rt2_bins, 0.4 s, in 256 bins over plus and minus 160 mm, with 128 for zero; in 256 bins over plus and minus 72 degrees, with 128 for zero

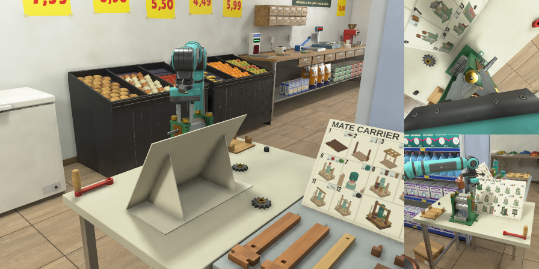R 698 -354 1036, 0 0 -100, -28 -96 0, 36. Base. Camera 1889 -863 1401, -85 42 -31, 44 90 0

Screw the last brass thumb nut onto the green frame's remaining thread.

0 128 128 128 128 128 199 171 128 128 128
